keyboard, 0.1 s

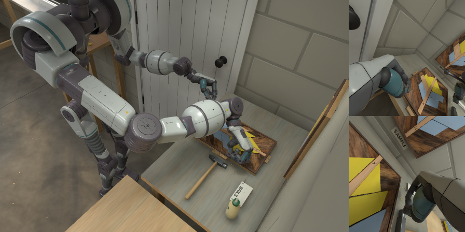R 302 990 656, -28 88 -37, 65 -11 -75, 0, tips 23 49 133, 28 66 135, 9 55 85. L 232 951 1031, 22 47 -86, -95 -11 -31, 0, tips 20 -49 152, 26 -65 155, 9 -54 85. Base. Camera 1897, 2 73 69, 100 -3 0

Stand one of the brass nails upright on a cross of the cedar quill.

R> a3 s3 i2 l3
